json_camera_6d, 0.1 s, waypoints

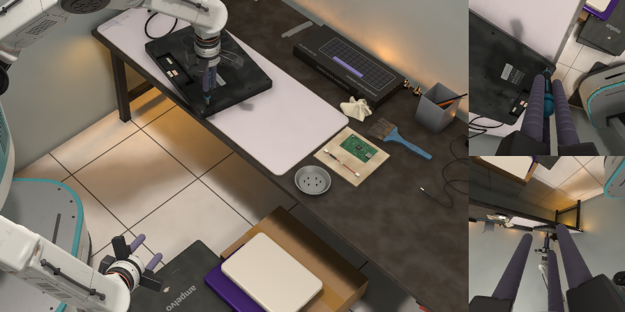R -198 213 1645, 22 -26 94, -72 61 33, 48. L -74 -197 2020, -3 63 78, -19 76 -62, 17. Camera 1582, 3 -62 -78
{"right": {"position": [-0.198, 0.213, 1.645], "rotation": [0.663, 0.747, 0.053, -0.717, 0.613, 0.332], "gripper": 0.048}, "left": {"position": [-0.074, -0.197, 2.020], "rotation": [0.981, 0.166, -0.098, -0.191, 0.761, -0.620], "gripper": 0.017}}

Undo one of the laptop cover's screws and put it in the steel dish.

{"right": {"position": [-0.199, 0.211, 1.644], "rotation": [0.663, 0.747, 0.053, -0.716, 0.613, 0.333], "gripper": 0.048}, "left": {"position": [-0.075, -0.199, 2.019], "rotation": [0.758, 0.521, -0.391, -0.651, 0.582, -0.487], "gripper": 0.000}}
